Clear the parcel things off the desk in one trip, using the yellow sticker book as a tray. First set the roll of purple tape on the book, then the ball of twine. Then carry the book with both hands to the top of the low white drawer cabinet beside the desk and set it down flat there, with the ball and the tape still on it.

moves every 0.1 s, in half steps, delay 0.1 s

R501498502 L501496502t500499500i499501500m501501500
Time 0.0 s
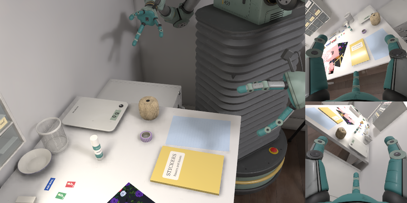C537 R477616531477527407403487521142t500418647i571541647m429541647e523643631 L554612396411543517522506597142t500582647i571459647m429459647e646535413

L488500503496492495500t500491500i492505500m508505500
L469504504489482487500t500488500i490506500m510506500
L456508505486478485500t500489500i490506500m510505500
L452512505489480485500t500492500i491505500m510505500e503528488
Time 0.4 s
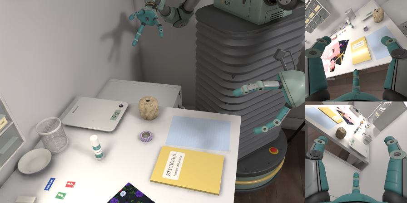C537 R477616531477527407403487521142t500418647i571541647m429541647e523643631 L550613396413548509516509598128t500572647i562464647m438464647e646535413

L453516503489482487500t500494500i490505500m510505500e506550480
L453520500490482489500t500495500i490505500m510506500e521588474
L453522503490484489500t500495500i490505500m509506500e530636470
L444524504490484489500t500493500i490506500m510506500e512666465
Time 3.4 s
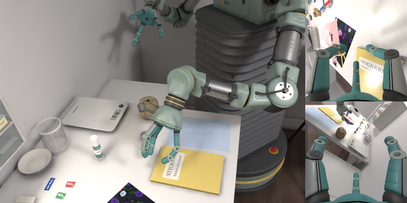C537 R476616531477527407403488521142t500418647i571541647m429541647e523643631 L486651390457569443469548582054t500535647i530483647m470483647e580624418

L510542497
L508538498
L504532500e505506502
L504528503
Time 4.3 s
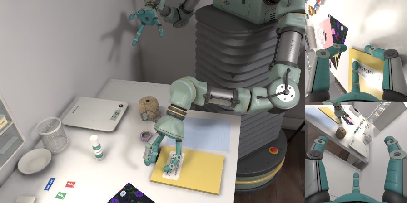C537 R476616531477527407403488521142t500418647i571541647m429541647e523643631 L487660390456569443468548582052t500532646i530483647m471481646e583627419

L509506496t500505502m497502501
L514500493t500506502m496503501
L526496490t500506502
L539498488
L550500485t500505501
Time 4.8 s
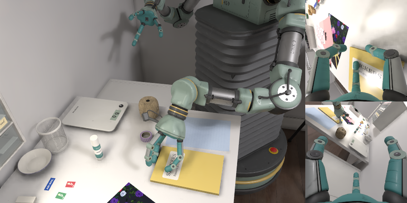C537 R476616531477527407403488521142t500418647i571541647m429541647e523643631 L489660389456569443468548582054t500535647i530483647m470483646e584627418

L560502482
L563502483t500503500
L562502481t500502500m498499500
L555502485
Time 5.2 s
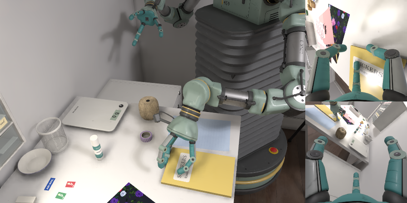C537 R476616531477527407403488521142t500418647i571541647m429541647e523643631 L498659386456569443468548582056t500537647i530483647m469484647e594626415

L549502486t500501500m499499500e541486485
L535502490m499499500
Lt500500501
Lm500499500
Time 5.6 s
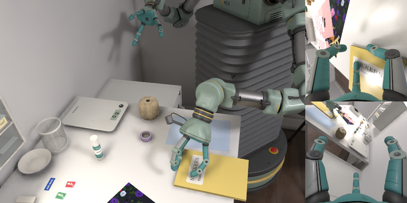C537 R476616531477527407403488521142t500418647i571541647m429541647e523643631 L506659384456569443468548582056t500537647i530483647m468483647e603624412

Lt500500501
hold
L502496499m501500500
L492468502t500501500
L485434505
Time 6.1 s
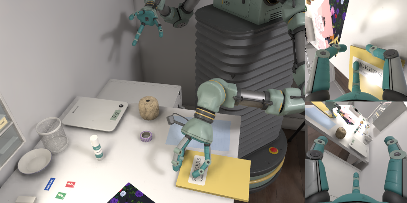C537 R476616531477527407403488521142t500418647i571541647m429541647e523643631 L507659384456569443468548582055t500535647i530483647m468482647e603624412

L495400504t500500499
L518390500497500499500t500494499i497502500m504502500e495456476
L531408496489504492500i496502500
L534436493482510482500t500495500i496502500m504502500
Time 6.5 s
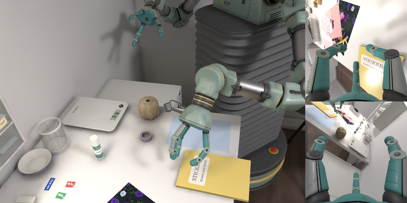C537 R476616531477527407403488521142t500418647i571541647m429541647e523643631 L507644384457569442469548582054t500535647i530483647m469483647e600619409

L531464494475514474500t500496499i494503498m506503498
L529474495472516474500t500485495i481511492m519511492
L530478497471516472500t500495499i494504498m506504498
L533480495471516472500t500489497i487508495m513508495
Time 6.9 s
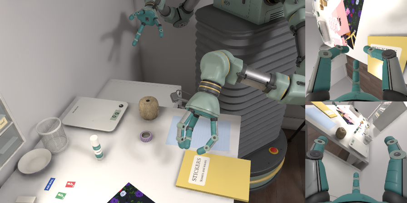C537 R476616531477527407403488521142t500418647i571541647m429541647e523643631 L512636383461567437480561577042t500529646i524486646m475485646e602614406

L535482494469516473500t500508503i510494504m490495504
L536486496469516473500i510494504
L538488495471516472500
L538490495471516472500m495497502
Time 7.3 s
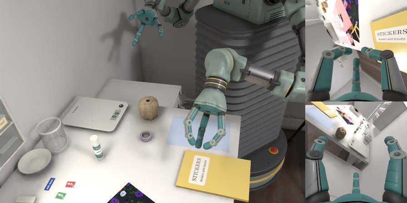C537 R476616531477527407403488521142t500418647i571541647m429541647e523643631 L519632381465559427504579562033t500526646i520488645m479488645e606611405

L539492494471516472500
L541496494471516472500
L541498494471516472500
L541498494469518473500
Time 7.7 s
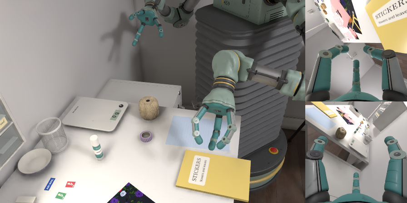C537 R476616531477527407403488521142t500418647i571541647m429541647e523643631 L525631380467552421522586547043t500529647i525485646m474486647e611609404

L541500494469518473500e539476493
L543502493471516472500
L543506493472516474500
L544508495472516474500
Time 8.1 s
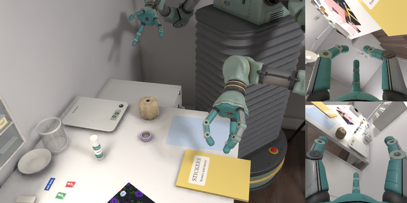C537 R476616531477527407403488521142t500418647i571541647m429541647e523643631 L534631378466540415545586523043t500529647i525485646m474486647e619605402

L543508493469516473500
L543510493469516473500
L541512494471516472500
L541514494471516472500
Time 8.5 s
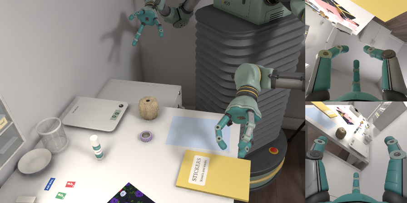C537 R476616531477527407403487521142t500418647i571541647m429541647e523643631 L541632376464531412560580503043t500529647i525485646m474486647e627601402

L541514494471516472500
L541518494469518473500
L539518494469518473500
L537520494471516472500
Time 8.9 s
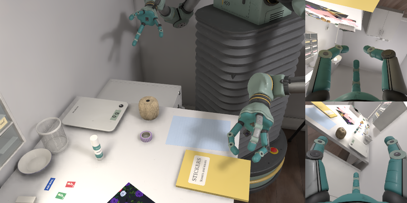C537 R476616531477527407403488521142t500418647i571541647m429541647e523643631 L550636375458519411574564479043t500529647i525485646m474486647e635597403

L535522494472516474500
L533522495472516474500
L531524496469516473500
L531526496469516473500
